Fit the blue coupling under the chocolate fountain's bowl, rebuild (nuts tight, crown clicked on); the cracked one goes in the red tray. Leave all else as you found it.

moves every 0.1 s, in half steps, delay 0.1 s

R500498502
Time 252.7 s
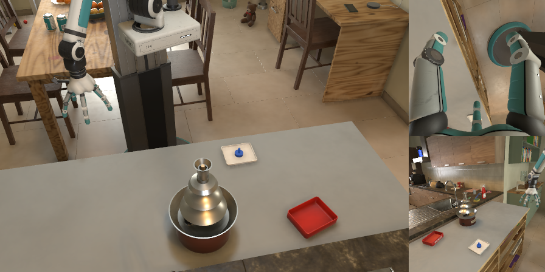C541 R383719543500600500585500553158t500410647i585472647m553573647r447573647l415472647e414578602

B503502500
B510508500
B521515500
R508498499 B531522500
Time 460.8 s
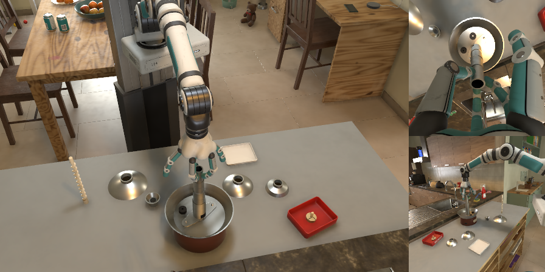C541 R495697436501600496534496406021t500482643i589471645m512515643r490515643l411471645e467608534

R500500502498506500500
R498500502500508500500
R496500502500508500500
R498500502500502500500t501521486m488482487
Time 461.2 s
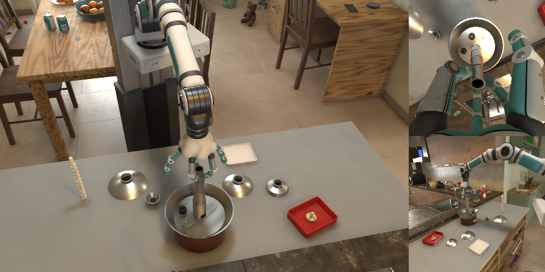C541 R495697436500600495529495404021t500482643i589471645m512515643r490515643l411471645e467608534

R500498502500496500500t501521486r510484488
R500498502500494500500t501521486
R498498502500494500500t501521486
R498498502498494500500t501521486m487482487
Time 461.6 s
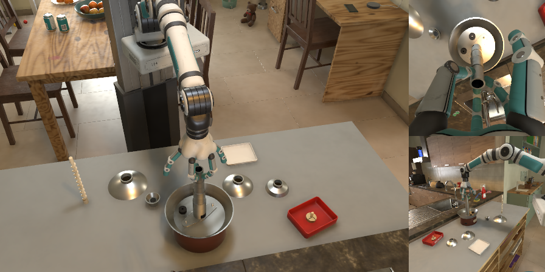C541 R495697436500600495530496405021t500482643i589471645m512515643r490515643l411471645e467608534

Rt501521486
R498498502500500500500t501521486
Rt501521486
Rt501521486
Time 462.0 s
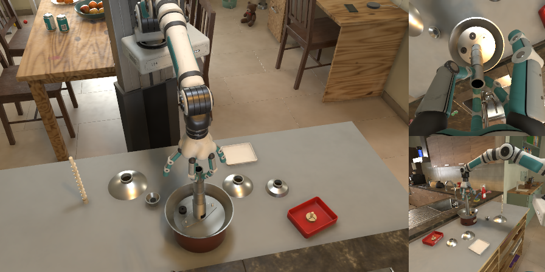C541 R495697436500600495533496406021t500482643i589471645m512515644r489515643l411471645e467608534

R500500502t501519488m489484489r510486490
Rt501509495m495492496r504493496
Rt500499500m500499500r500499500
Rm501500500r500501500
R498500504m500501500r500501500
Rt500500499m500501500
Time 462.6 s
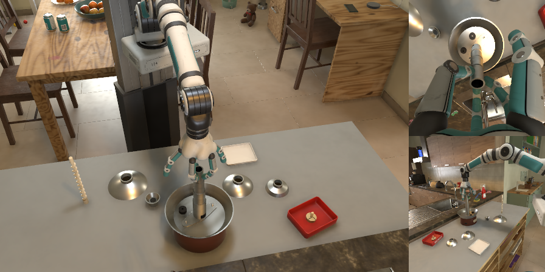C541 R495697436500600495533495406024t500480644i589471645m513516644r488516644l411471645e467608534

Rt500499500i503499499m501501500r499501500l497499499
hold
Rt500499501
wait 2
Rt500499500m501501500r499501500
hold
Rr499501500
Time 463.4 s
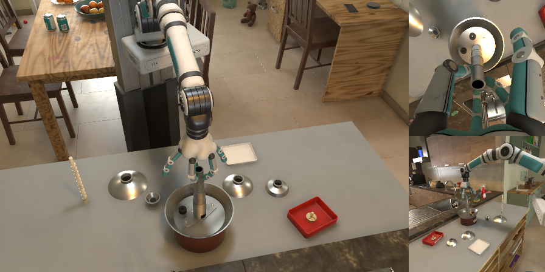C541 R495697436500600495533495406030t500478644i592470644m514519645r487518644l408470644e467608534

Rt500497501i509497495m501502501r498503501l491497495
Rt500495502i513496492m502504502r497504502l487496492
Rt500495502i515495490r497504502l487496492
Rt500496501i512496491m502503501l488496491
Rt500497501i509497492r498502501l491497493
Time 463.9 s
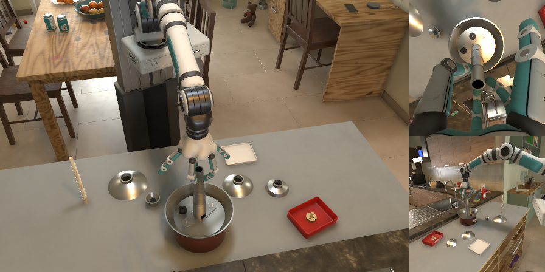C541 R495697436500600495533495406038t500473646i605466636m516522646r484522646l396466636e467608534

Ri506498495m501502500l494498494
R498490502t500497500m501502500r498502500
R498468502t500498500i502499498m501502500r499502500l499499499
R498446504498496500500t500503500m499498500r501498500
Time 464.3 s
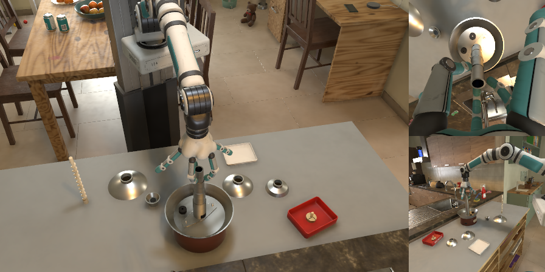C541 R495696436500600495533496406043t500470646i613464629m517524646r482524646l391465632e467608534

R499438510496482500500t500505499m498497499r503497499l497499497
R498448520496464502500t500500501m500500501r500501500l498499498
R500476528492446503500t500501500m499499500r501499500
R499502532490436503500t500507497i502499498m496495498r503495498l501500500
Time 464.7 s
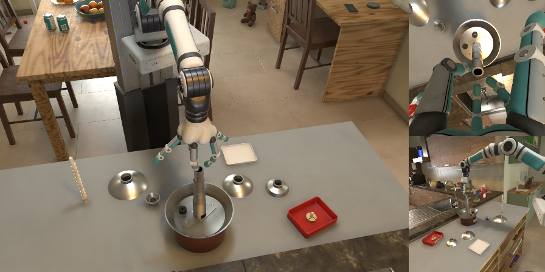C541 R495685439501600492550493414040t500472647i610464632m517523646r484523646l388463630e466602538

R499514534490432505500t500501500i503499497m500499500r499501501l500500499
R497520534489432507500t500500501m499499501r500499501l499500499
R497536534487432509500t500505498i502500498m497496498r503496498l500500501
R498552530489438509500t500499500i503499497m500501500r500500501l499500500
